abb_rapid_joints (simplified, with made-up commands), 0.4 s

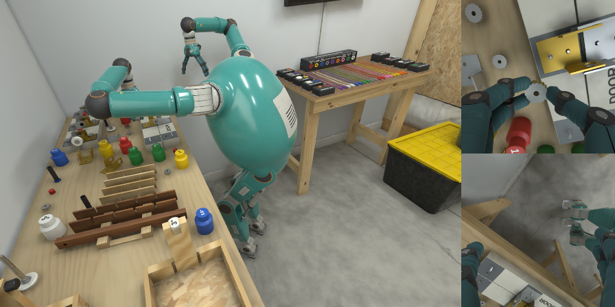R joints 132 85 -72 127 -57 97 75, 356 -200 1061, 0 0 -100, -100 1 0, 126, tips 0 -75 146, 12 74 147, -12 74 147. L joints 106 70 -62 112 -80 98 -86, 466 185 960, 1 0 -100, -90 -44 -1, 16, tips 0 17 145, 12 -16 146, -12 -17 146. Torso joints 402. Base. Camera -387 948 1443, 36 -73 -57, -92 -40 -7
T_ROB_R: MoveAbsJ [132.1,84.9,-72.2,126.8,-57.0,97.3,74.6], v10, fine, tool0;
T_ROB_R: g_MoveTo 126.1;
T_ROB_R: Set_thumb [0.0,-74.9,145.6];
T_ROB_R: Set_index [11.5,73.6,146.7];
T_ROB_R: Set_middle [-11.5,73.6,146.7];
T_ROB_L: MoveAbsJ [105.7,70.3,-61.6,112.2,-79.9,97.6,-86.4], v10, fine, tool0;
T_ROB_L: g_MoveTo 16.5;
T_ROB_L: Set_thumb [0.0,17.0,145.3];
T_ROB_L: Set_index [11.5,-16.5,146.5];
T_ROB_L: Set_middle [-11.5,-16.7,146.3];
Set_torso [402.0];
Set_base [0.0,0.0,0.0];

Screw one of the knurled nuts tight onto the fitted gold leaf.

T_ROB_R: MoveAbsJ [132.5,85.0,-71.9,126.7,-56.7,97.7,74.7], v10, fine, tool0;
T_ROB_L: MoveAbsJ [110.7,66.0,-65.5,111.0,-78.5,96.5,-54.5], v100, fine, tool0;
T_ROB_L: g_MoveTo 1.9;
T_ROB_L: Set_thumb [0.0,8.1,141.8];
T_ROB_L: Set_index [11.5,-8.9,144.1];
T_ROB_L: Set_middle [-11.5,-9.1,144.3];
Set_torso [400.0];
Set_base [0.0,-0.3,0.0];
